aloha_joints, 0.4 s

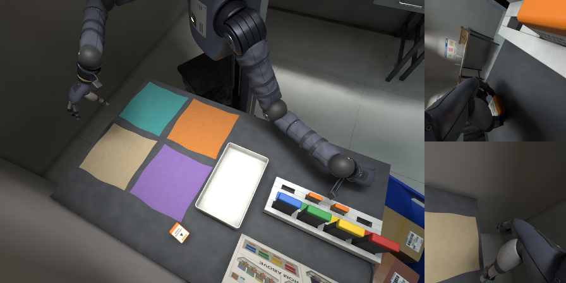R joints 85 13 -91 83 -130 76 -104, 623 21 200, 0 0 -100, 100 0 0, 96, tips 15 -12 123, 21 106 124, 4 106 125, -13 107 122, -28 104 102. L joints -14 20 97 80 -29 -80 20, -161 702 14, -41 -29 -87, 57 -82 0, 25, tips 15 -20 124, 15 -76 125, 6 -44 65, -10 -41 57, -21 -40 53. Torso joints 742. Base. Camera 425 732 891, -18 -45 -88, -88 48 -6
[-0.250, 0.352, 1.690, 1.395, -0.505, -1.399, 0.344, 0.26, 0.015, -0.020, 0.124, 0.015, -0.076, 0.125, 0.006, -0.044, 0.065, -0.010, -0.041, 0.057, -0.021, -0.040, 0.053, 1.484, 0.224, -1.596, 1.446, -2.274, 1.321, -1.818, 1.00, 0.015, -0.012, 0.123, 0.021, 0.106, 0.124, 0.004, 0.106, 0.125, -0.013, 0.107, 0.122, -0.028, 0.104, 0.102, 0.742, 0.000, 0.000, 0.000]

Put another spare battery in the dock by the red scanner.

[-0.257, 0.360, 1.706, 1.462, -0.488, -1.455, 0.302, 0.11, 0.017, -0.039, 0.120, 0.017, -0.057, 0.121, 0.006, -0.045, 0.063, -0.011, -0.042, 0.056, -0.021, -0.041, 0.051, 1.483, 0.225, -1.596, 1.447, -2.273, 1.320, -1.818, 1.00, 0.015, -0.012, 0.123, 0.021, 0.106, 0.124, 0.004, 0.106, 0.125, -0.013, 0.107, 0.122, -0.028, 0.104, 0.102, 0.742, 0.000, 0.000, 0.000]
